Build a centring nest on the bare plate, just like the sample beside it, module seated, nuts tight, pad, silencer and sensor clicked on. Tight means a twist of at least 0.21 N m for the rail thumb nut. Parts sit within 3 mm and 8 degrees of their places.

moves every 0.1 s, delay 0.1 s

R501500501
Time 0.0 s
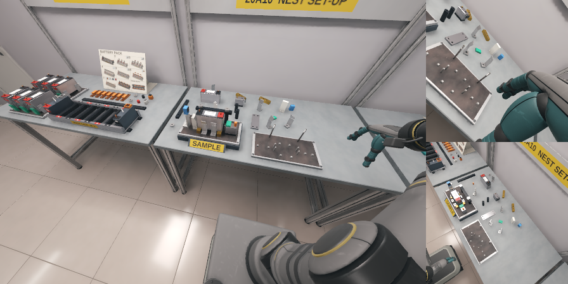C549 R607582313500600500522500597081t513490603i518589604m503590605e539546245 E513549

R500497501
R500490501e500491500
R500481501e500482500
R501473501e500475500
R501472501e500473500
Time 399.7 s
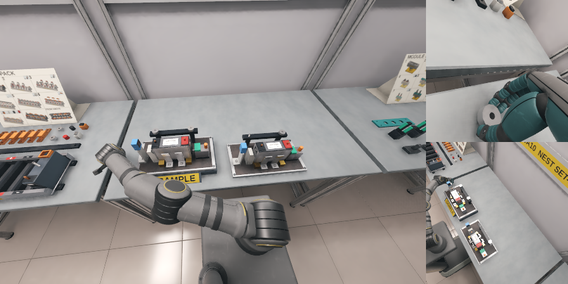C553 R391654336500600500441500581026t513519605i518557606m503559606e474595275 E494553

Rt500499500m500494500
Rm500495500
Rt500505499i500495499m501499499
Rt501513497i500491497m501498498
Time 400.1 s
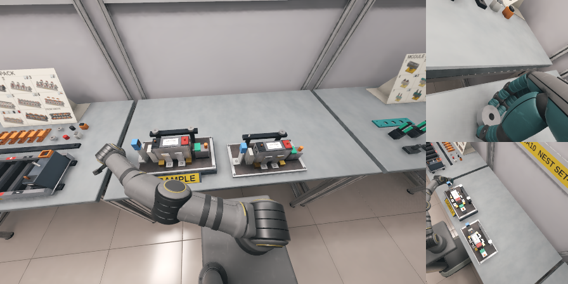C553 R391654336500600500441500581025t513518605i518556606m503554606e474595275 E494553

Rt501516496i500490497
Rm500497499
R501498501
R503489501t502513497
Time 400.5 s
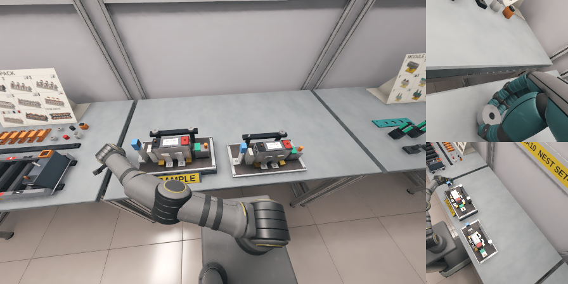C553 R391654336500600500441500581022t512521604i518556605m504555605e474595275 E494553

R505478501
R511464502
R517453503
R523444504500499500500
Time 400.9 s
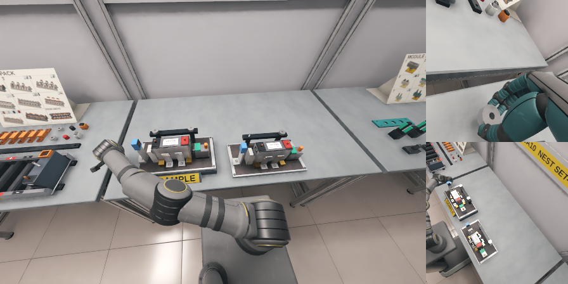C553 R393644337500600500441500581022t512521604i518556605m503555605e476589273 E494553

R526439504
R529436504499499499500t503515496i499490497m500496498
R530436504499499499500t503517496i499488497
R530436504t503519495i499487496m500495498
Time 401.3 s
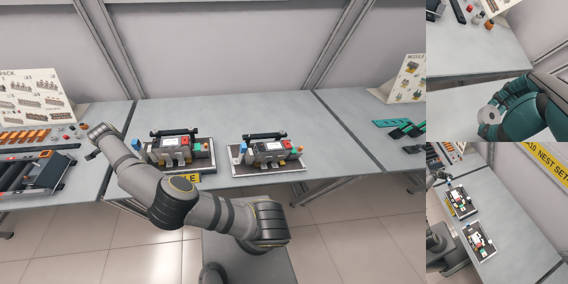C553 R402624338500600500440500580022t513521604i518556605m503554605e482576270 E494553

R531437505500498500500
R536442506t503518495
R543449507500498500500
R553467508500498499500
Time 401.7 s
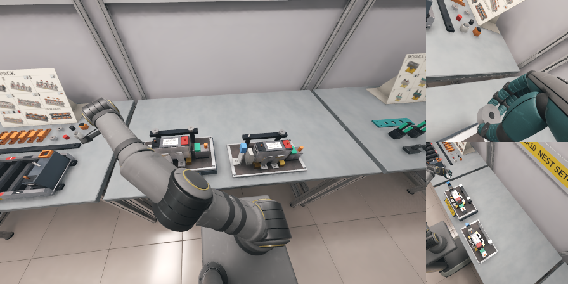C553 R413605339500600500439500579021t513521604i518556606m503554605e490565268 E494553

R561484509500497499500
R567498510500497499500
R569504510499496500500
R570507510
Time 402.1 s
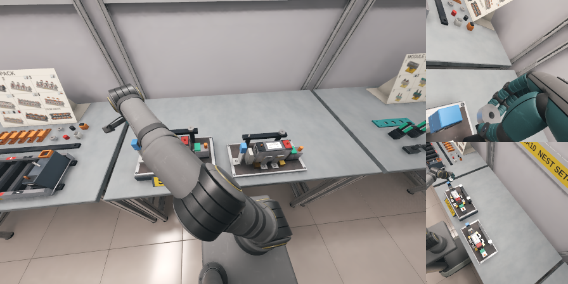C553 R433601343500600500436499577021t513521604i518556606m503554605e504554265 E494553

R569507510499497499500
R565507509500497499500
R560508508499497499500e564483519
R559509508499497499500e580489533
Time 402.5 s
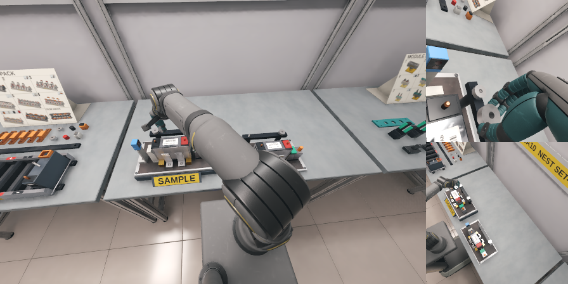C553 R455603346500600500433499574021t513521604i518556606m503554605e523546267 E494553

R562508509499497499500e587498536
R565506510500496500500e583507526
R568505510
R569508510501496500500
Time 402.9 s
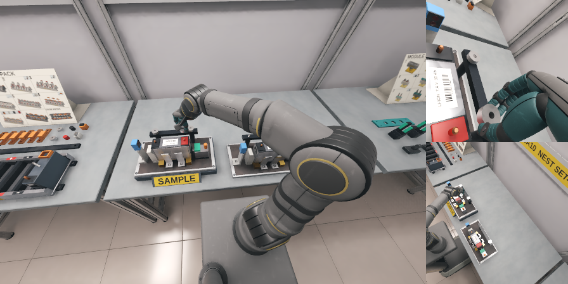C553 R475607348500600499430500572021t513521604i518556606m503554605e549547276 E494553

R569511510
R568513510500497500500
R568514509500497499500e543519491
R568514509499496499500t502518495m500497499e538519489
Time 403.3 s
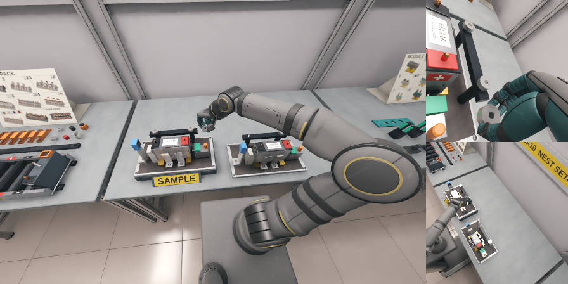C553 R498611352500600500428500569021t513521604i518556606m503554605e567553275 E494553

R568515510
R567515510500497500500
R568515510500497500500
R566515509500497499500
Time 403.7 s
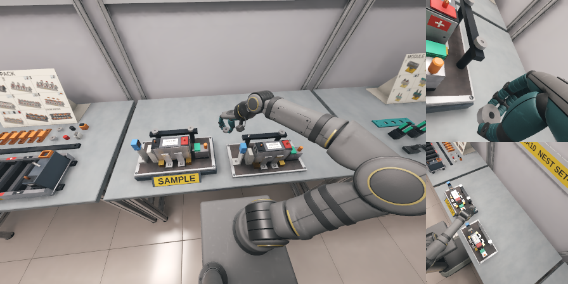C553 R520615355500600500425500566021t513521604i518556606m503554605e579561271 E494553

R563514509499497499500
R556514508500497499500
R545514507
R532512505500498500500
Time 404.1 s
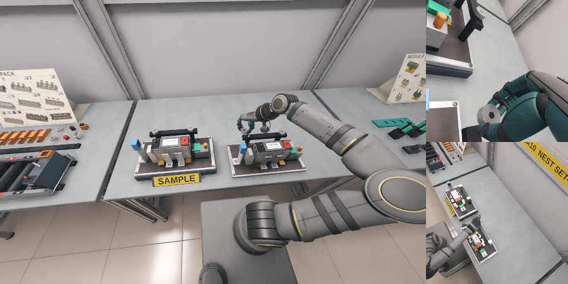C553 R539620357500600500423500564021t513521604i518556606m503554605e587568269 E494553

R518507503
hold
hold
hold
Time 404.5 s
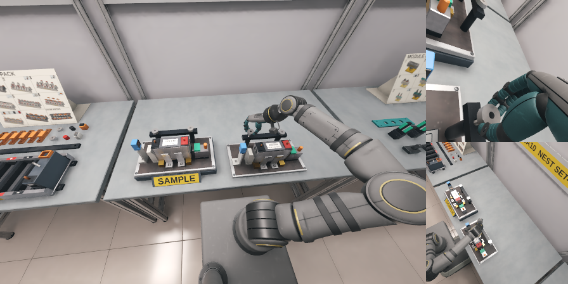C553 R544622358500600500422500563021t513521604i518556606m503554605e589570269 E494553

hold
hold
hold
R499500500
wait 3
R500502503499500501500
R500504504498500502500
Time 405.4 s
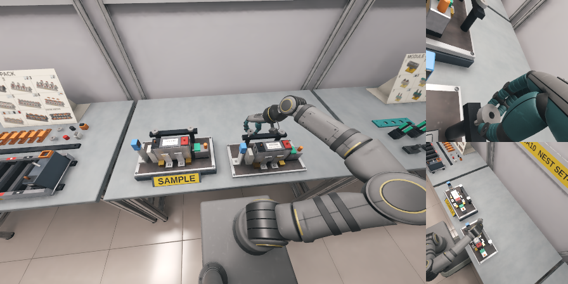C553 R543622358500600500422500563021t513521604i518556606m503554605e589570270 E494553

R500506504
R501508502
R500508501
R500508501
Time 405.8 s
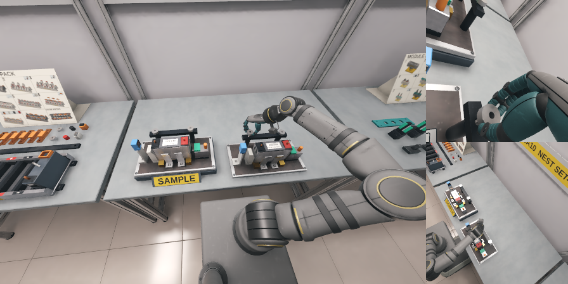C553 R543625359498600498422500563021t513521604i518556606m503554605e589571271 E494553

R500508501
R500508501t502518495i499485495
R500506500
hold
